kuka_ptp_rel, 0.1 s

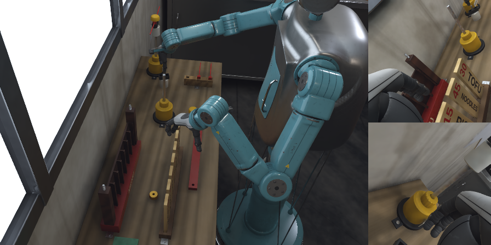R joints 55 33 -59 73 22 -97 103, 554 -350 122, 0 0 -100, 30 -95 0, 44, tips 15 17 124, 22 76 125, 4 76 126. L joints 15 27 -1 130 45 -99 -6, 398 230 228, 0 0 -100, -82 57 0, 96, tips 15 12 123, 21 -106 124, 4 -106 125. Torso joints 416. Base. Camera 349 1058 1065, 5 -74 -68, -99 -10 4

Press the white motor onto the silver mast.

R: PTP_REL {A1 -0.76, A2 -0.66, A3 -0.19, A4 -1.51, A5 -0.62, A6 1.48, A7 0.33}
R: GRIP(44.1)
